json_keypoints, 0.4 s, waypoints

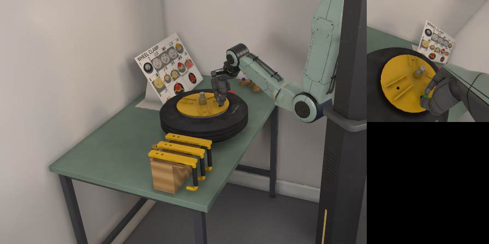R 567 154 898, 0 0 -100, 100 5 0, 5, tips 23 39 148, 21 74 150, 8 54 83, -13 50 75. Base. Camera -878 754 1647, 84 -25 -47, -33 -94 -8
{"arm": {"points": [566.2, 153.7, 1018.1, 554.0, 153.2, 898.1, 579.3, 154.4, 898.2], "thumb": [23.2, 39.4, 148.4], "index": [21.3, 73.6, 150.1], "middle": [8.0, 53.9, 83.4], "ring": [-13.4, 50.2, 74.7]}, "base": [0.0, 0.0, 0.000]}

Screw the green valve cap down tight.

{"arm": {"points": [566.3, 153.5, 1018.2, 556.7, 153.1, 898.1, 576.7, 154.0, 898.2], "thumb": [7.7, 47.0, 148.0], "index": [35.3, 67.0, 149.7], "middle": [8.0, 53.9, 82.7], "ring": [-13.4, 50.2, 74.3]}, "base": [-0.2, 0.0, 0.000]}
